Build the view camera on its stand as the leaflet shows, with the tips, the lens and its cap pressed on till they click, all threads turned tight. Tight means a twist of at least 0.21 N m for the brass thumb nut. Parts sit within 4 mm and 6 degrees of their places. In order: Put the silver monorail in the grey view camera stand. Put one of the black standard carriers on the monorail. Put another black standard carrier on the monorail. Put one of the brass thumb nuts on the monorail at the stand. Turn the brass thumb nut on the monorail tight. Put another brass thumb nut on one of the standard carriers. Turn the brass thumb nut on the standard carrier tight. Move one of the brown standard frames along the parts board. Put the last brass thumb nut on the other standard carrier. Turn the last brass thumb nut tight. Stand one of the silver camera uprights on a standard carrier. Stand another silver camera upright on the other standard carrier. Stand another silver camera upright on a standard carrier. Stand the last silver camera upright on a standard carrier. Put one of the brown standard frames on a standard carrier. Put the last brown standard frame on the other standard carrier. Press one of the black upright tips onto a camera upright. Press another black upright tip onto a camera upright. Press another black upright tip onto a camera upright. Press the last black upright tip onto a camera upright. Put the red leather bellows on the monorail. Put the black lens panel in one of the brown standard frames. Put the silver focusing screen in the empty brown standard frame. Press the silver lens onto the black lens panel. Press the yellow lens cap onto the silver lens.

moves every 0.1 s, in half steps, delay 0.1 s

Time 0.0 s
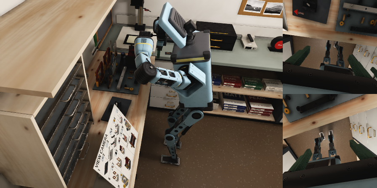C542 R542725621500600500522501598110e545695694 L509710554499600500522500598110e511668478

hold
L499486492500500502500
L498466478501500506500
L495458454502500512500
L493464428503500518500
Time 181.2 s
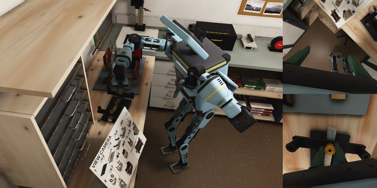C542 R468768546500600500600500507029e491699618 L560705457476596490462500592110e624682413

hold
hold
R500500500500500500510
hold
hold
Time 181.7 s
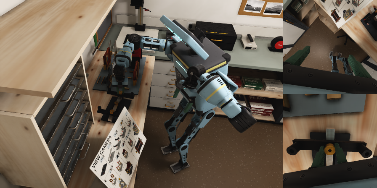C542 R468768546500600500600500503033e491699618 L560705457476596490462500592110e624682413

hold
R500500500500474500500
R500500500500430500500e500498500
R500500500500400500500
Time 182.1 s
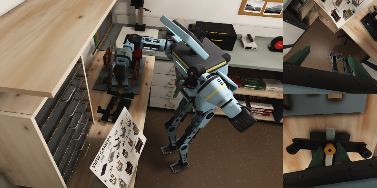C542 R468768546500600500598500518039e491699618 L560705457476596490462500592110e624682413

R501500498500390500500
R500500500500388500500e499504502
R499500502500388500500
R500500500500388500500
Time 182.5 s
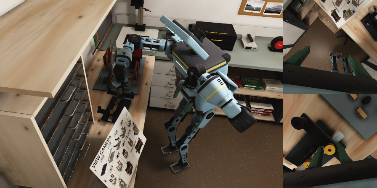C542 R468768546500600499553500585039e491700619 L560705457476596490462500592110e624682413

R500500500500388500500e501500498
R500500500500388500500
R500500500500390500500
R500504500500388500500e498504499
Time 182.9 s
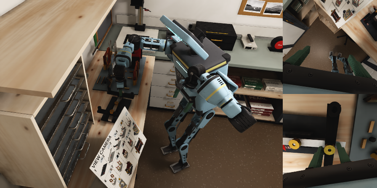C542 R468768546500600499472501596039e491701619 L560705457476596490462500592110e624682413

R500500500500388500500
R500498500500388500500
R500498500500388500500e501500498
R500500500502388501500
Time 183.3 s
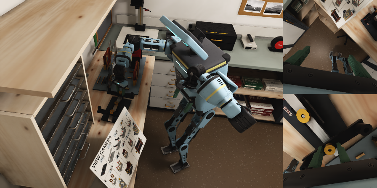C542 R468768546500600499410501543039e491702619 L560705457476596490462500592110e624682413

R501500498500388500500
R500502500500388500500e499504502
R499500502500388500500
R500500500500388500500
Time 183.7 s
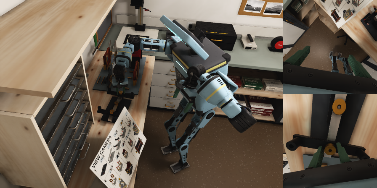C542 R468768546500600500408500461039e491703619 L560705457476596490462500592110e624682413

R500500500500388500500e500500500
R500500500500388500500
R501498498500388500500
R500500500500388500500e500500500
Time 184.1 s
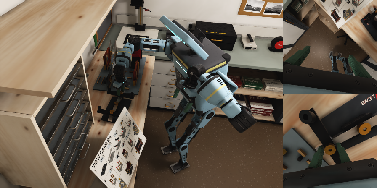C542 R468768546500600500468500405039e491703619 L560705457476596490462500592110e624682413

R500500500500388500500
R500500500500388500500
R500502500500388500500e500500500
R500500500500414500500
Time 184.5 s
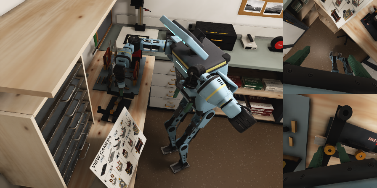C542 R468769546500600500550500413039e491704619 L560705457476596490462500592110e624682413

R500498500498458499500
R500500500
R500500500500500500500
hold
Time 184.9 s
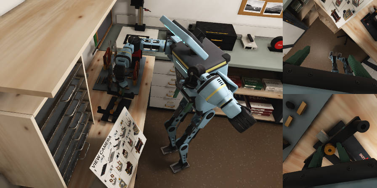C542 R468768546500600499573499432039e491704619 L560705457476596490462500592110e624682413

R500500500500500500493
hold
R500500500500502500493
R500500500500502500493
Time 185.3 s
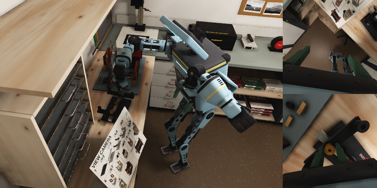C542 R468768546500600499573499431029e491704619 L560705457476596490462500592110e624682413

hold
hold
R500500500500524500493
R500500500500570500504
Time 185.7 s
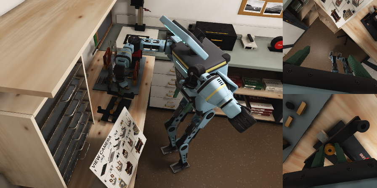C542 R468768546500600499567499426029e491704619 L560705457476596490462500592110e624682413

R500500500500602500500e501494498
R500500500500610500500
R500500500500610500500
R500500500500612500500e498496499
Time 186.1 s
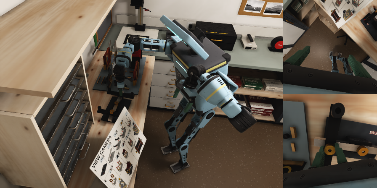C542 R468768546500600499494499400029e491703619 L560705457476596490462500592110e624682413

R500500500500612500500
R500500500500612500500
R500500500500612500500e501496498
R500500500500612500500
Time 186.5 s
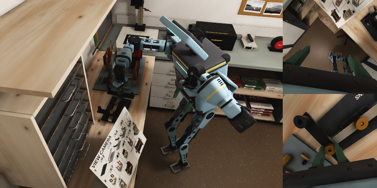C542 R468768546500600499421499438029e491703619 L560705457476596490462500592110e624682413

R500500500500612500500
R500500500500610500500e500496500
R502500501500612500500
R502500501500612500500e500494500
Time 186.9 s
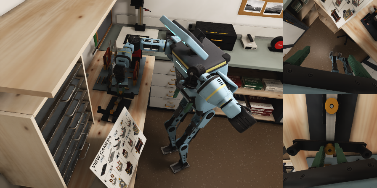C542 R468769546500600500400500507029e491702619 L560705457476596490462500592110e624682413

R502500501500612500500
R502500501500612500500
R502500501500612500500e501496498
R502500501500612500500
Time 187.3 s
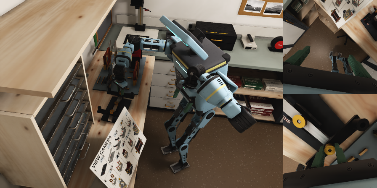C542 R468769546500600500439500580029e491702619 L560705457476596490462500592110e624682413

R502500501500612500500e500494500
R502500501500612500500
R502500501498612499500e500496500
R502500501498612499500
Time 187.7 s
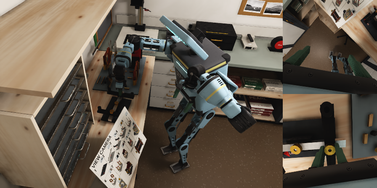C542 R468769546500600500530500595029e491701618 L560705457476596490462500592110e624682413

R502500501500612500500
R502500501500612500500e500494500
R502500501500612500500
R503500499500612500500
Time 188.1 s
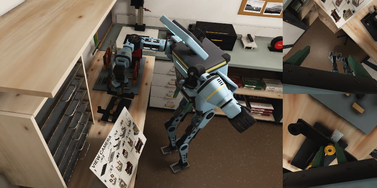C542 R468769546500600500591500542029e491700618 L560705457476596490462500592110e624682413

R502500501500588500500e501494498
R500500500500542500500
hold
hold
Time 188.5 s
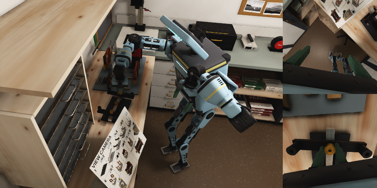C542 R468769546500600500600500503029e491699618 L560705457476596490462500592110e624682413

R500500500500500500500
R501500498500500500510
hold
R500500500
hold
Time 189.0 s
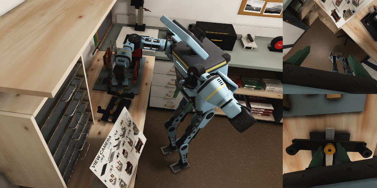C542 R468769546500600500600500503039e491699618 L560705457476596490462500592110e624682413

R500500500500476500500
R500500500500430500500
R500500500500398500500e499502502
R500500500500390500500
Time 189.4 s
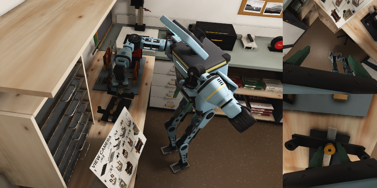C542 R468769546500600500593500536039e491700618 L560705457476596490462500592110e624682413

R500500500500388500500
R499500502500388500500e501502503
R500500500500388500500
R500500500500388500500
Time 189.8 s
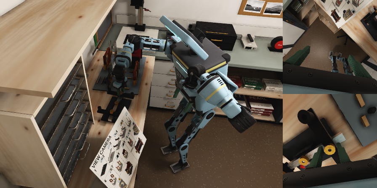C542 R468769546500600500545500589039e491701618 L560705457476596490462500592110e624682413

R500502500500388500500e500502500
R500500500500388500500
R501498498500388500500
R500502500500388500500e498502499
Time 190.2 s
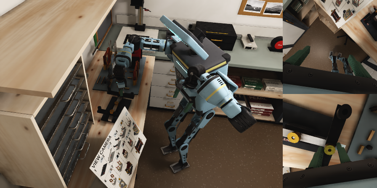C542 R468768546500600499462500593039e491701619 L560705457476596490462500592110e624682413

R500500500500388500500
R500500500500388500500
R500498500500390500500e501500498
R499500502502390501500
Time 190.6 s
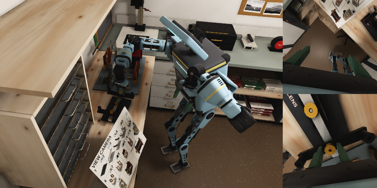C542 R468769546500600499403500523039e491702619 L560705457476596490462500592110e624682413

R500500500500388500500
R500502500500388500500e500504500
R500500500500388500500
R500500500500388500500
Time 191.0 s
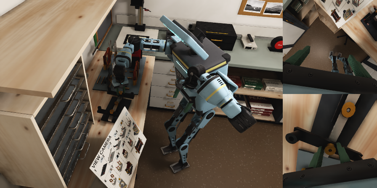C542 R468769546500600500418500443039e491703619 L560705457476596490462500592110e624682413

R500502500500388500500e500500500
R498498499499388502500
R501498498500388500500
R502502501500388500500e499502502
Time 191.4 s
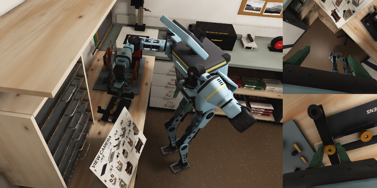C542 R468769546500600500489500401039e491704619 L560705457476596490462500592110e624682413

R500500500500388500500
R500500500500388500500
R500498500500414500500e500498500
R499500502500460500500
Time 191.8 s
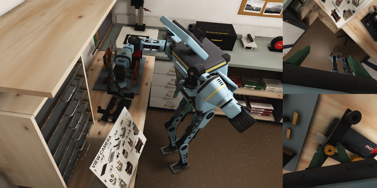C542 R468769546500600500565500424039e491704619 L560705457476596490462500592110e624682413

R500500500500490500500
hold
hold
R500500500500500500493
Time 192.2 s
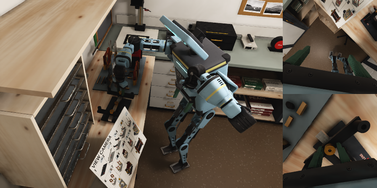C542 R468769546500600500573500431039e491703619 L560705457476596490462500592110e624682413

hold
R500500500500500500493
hold
R501500498500500500493
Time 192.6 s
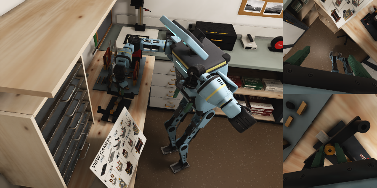C542 R468769546500600500573500432029e491703619 L560705457476596490462500592110e624682413

hold
R500500500500526500500
R500500500500572500500
R500500500500602500500e500496500
R500500500500610500500
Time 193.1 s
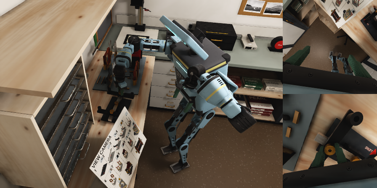C542 R468769546500600500535500407028e491703619 L560705457476596490462500592110e624682413

R500500500500612500500
R500500500500612500500e500496500
R500500500500612500500
R500500500500612500500
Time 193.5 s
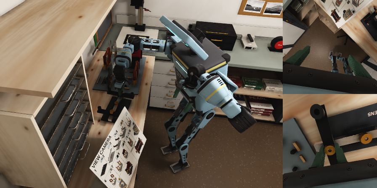C542 R468769546500600500454500411028e491703619 L560705457476596490462500592110e624682413

R500500500500612500500e501496498
R499500502500612500500
R499500502500612500500
R499500502500612500500e500496500
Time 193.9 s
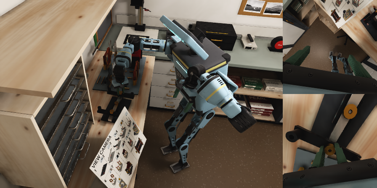C542 R468769546500600499406500466028e491703619 L560705457476596490462500592110e624682413

R501500503500612500500
R501500503502612501500
R501500503502612501500e499494497
R502500501500612500500
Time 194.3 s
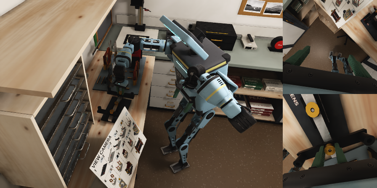C542 R468769546500600500412500548028e491703619 L560705457476596490462500592110e624682413

R502500501500612500500
R502500501500612500500e501494498
R502500501500612500500
R502500501500612500500
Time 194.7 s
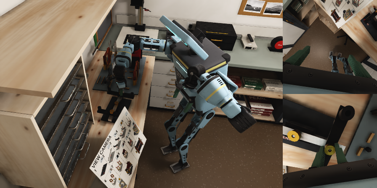C542 R468769546500600500488500599028e491701618 L560705457476596490462500592110e624682413

R502500501500612500500e500494500
R502500501498612499500
R502500501498612499500e500494500
R503500499500612500500
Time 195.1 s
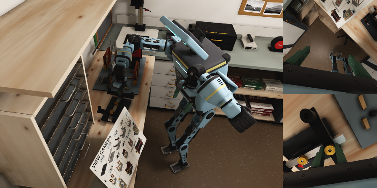C542 R468769546500600499566500575028e491700618 L560705457476596490462500592110e624682413

R503500499500612500500
R503500499500612500500e500494500
R502500501500586500500
R500500500500542500500
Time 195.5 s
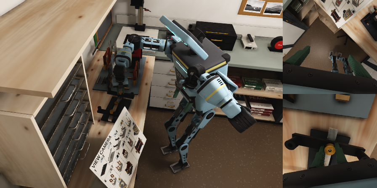C542 R468769546500600500600500508028e491699618 L560705457476596490462500592110e624682413

hold
hold
R501500498500500500510
hold
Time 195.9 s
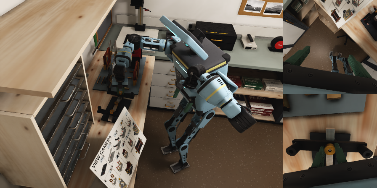C542 R468769546500600500600500503036e491700618 L560705457476596490462500592110e624682413

R500500500
hold
R500500500500492500500
R500500500500452500500
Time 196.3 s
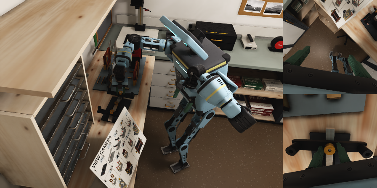C542 R468769546500600500600500505038e491700618 L560705457476596490462500592110e624682413

R500500500500408500500e501502503
R499500502500388500500
R500500500500384500500
R500502500500384500500e500502500
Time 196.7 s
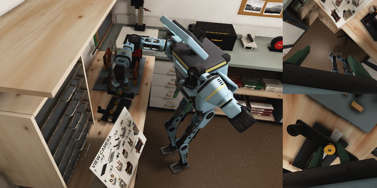C542 R468769546500600500568500573038e491701618 L560705457476596490462500592110e624682413

R500500500500384500500
R500498500500384500500
R500500500501384498500e500502500
R500500500500384500500
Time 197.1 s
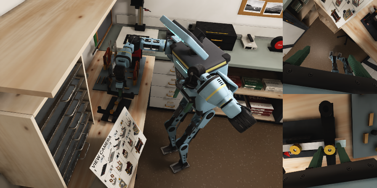C542 R468769546500600500488500599038e491701619 L560705457476596490462500592110e624682413

R500500500500384500500
R500502500500386500500e500502500
R500500500500386500500
R500498500500384500500
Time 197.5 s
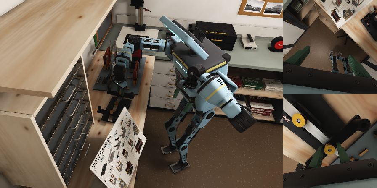C542 R468769546500600500416500554038e491702619 L560705457476596490462500592110e624682413

R500500500500386500500e500500500
R500500500500386500500
R500500500500384500500
R500500500500384500500e500502500
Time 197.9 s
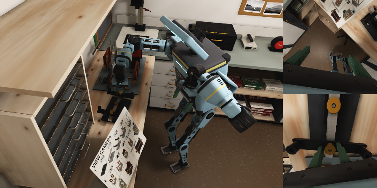C542 R468769546500600499402500482038e491702619 L560705457476596490462500592110e624682413

R500502500500392500500
R501500498499432502500
hold
R500498500500496500500
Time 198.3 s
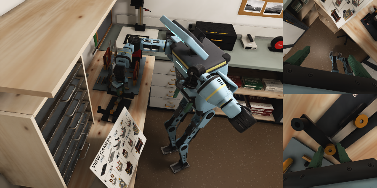C542 R468769546500600499431499428038e491703619 L560705457476596490462500592110e624682413

hold
hold
R498500499500502500493
hold
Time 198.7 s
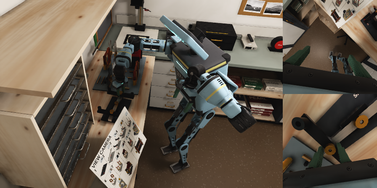C542 R468769546500600500431500427034e491703619 L560705457476596490462500592110e624682413

R500500500500500500493
R502500501500500500493
hold
hold
R500500500500508500493
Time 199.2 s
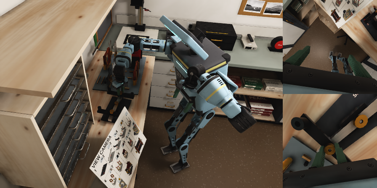C542 R468769546500600500431500428028e491703619 L560705457476596490462500592110e624682413

R500500500500548500504e500494500
R500500500500592500500
R500500500500610500500
R502500501500614500500e500496500
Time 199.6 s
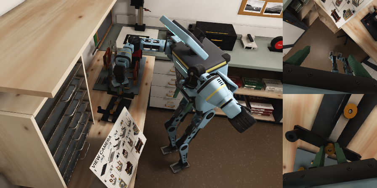C542 R468769546500600500403500476028e491703619 L560705457476596490462500592110e624682413

R502500501500616500500
R502500501500616500500e501494498
R500500500500616500500
R500500500500616500500
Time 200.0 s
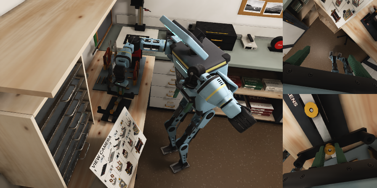C542 R468769546500600499413500550028e491702619 L560705457476596490462500592110e624682413

R500500500500616500500e499496497
R500500500500614500500
R500500500500616500500e500494500
R500500500500616500500
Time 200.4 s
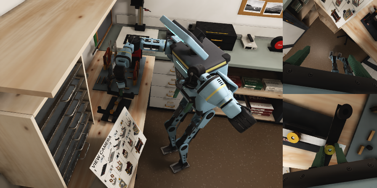C542 R468769546500600500493500600028e491701618 L560705457476596490462500592110e624682413

R500500500500616500500e500494500
R500500500500608500500
R500500500500570500504
R500500500500526500500
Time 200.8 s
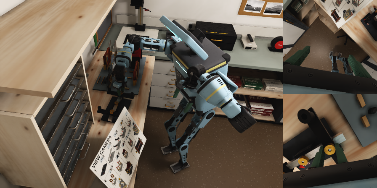C542 R468769546500600500561500580029e491701618 L560705457476596490462500592110e624682413

R500500500500504500504
hold
hold
R500500500500500500504
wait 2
R500500500500542500500
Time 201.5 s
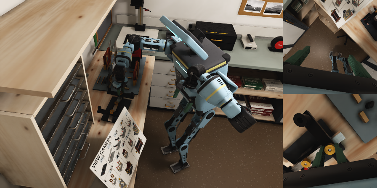C542 R468769546500600500563500578028e491701618 L560705457476596490462500592110e624682413

R500500500500576500500e501494498
R500500500500558500500
R499500502500524500504
hold
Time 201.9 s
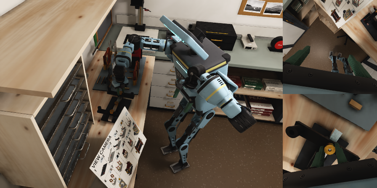C542 R468769546500600499586500551029e491700618 L560705457476596490462500592110e624682413

hold
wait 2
R499500502500502500510
hold
R500500500500502500500
